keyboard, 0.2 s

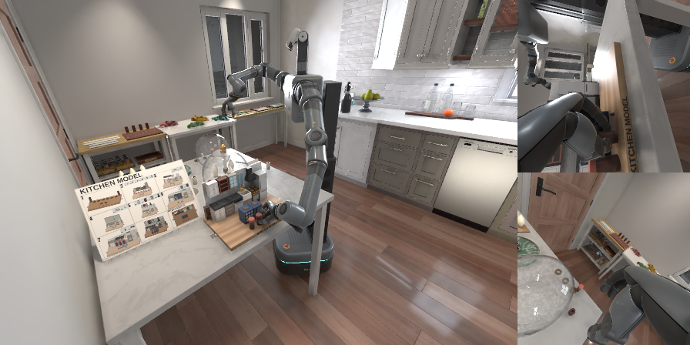R -230 323 1576, -1 100 0, -81 -1 58, 61, tips 16 8 124, 27 85 125, 6 86 124, -13 40 66. L -15 620 761, -69 70 17, -14 10 -98, 12, tips 14 -32 123, 24 -57 124, 6 -63 125, -14 -43 56. Base. Camera 1524, -2 45 89, 100 5 0

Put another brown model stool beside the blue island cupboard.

R> x4 thumb 0 4 0 index 0 -2 0 middle 0 -3 0 L> x12 thumb 0 4 1 index 0 -2 0
